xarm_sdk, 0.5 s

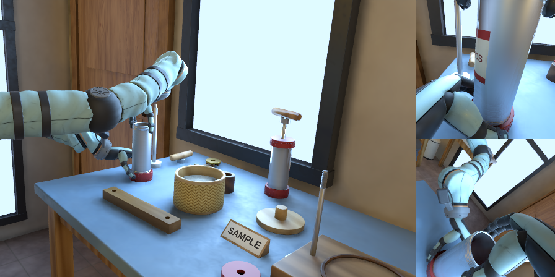R 626 -117 160, -1 0 -100, -9 100 0, 66, tips 13 0 104, 18 78 105, 3 79 105. L 626 -115 19, 26 -72 -64, -94 -34 0, 62, tips 13 -3 104, 18 -77 106, 4 -78 105. Base. Camera 58 -967 387, 68 69 -24, 72 -69 7
right.set_servo_cartesian([626.2, -117.2, 159.7, 179.8, -0.4, -174.6])
right.set_gripper_position(698)
right.move_thumb(12.6, -0.3, 104.4)
right.move_index(17.5, 78.4, 105.1)
right.move_middle(3.4, 78.6, 105.2)
left.set_servo_cartesian([625.5, -114.9, 19.4, 179.8, -50.0, -69.9])
left.set_gripper_position(649)
left.move_thumb(12.5, -3.5, 104.5)
left.move_index(17.7, -77.0, 105.5)
left.move_middle(3.8, -78.1, 105.5)
base.move(0.0, 0.0, 0.0)

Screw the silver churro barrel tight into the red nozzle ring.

right.set_servo_cartesian([628.0, -116.6, 160.1, 180.0, -0.4, -174.7])
right.set_gripper_position(697)
right.move_thumb(12.4, -0.1, 104.4)
right.move_index(17.5, 78.7, 105.1)
left.set_servo_cartesian([625.5, -114.9, 19.3, 179.9, -50.0, -70.0])
left.set_gripper_position(495)
left.move_thumb(13.7, -24.3, 103.1)
left.move_index(17.0, -63.3, 105.5)
left.move_middle(3.5, -71.2, 105.1)
base.move(-0.1, 0.1, 0.0)
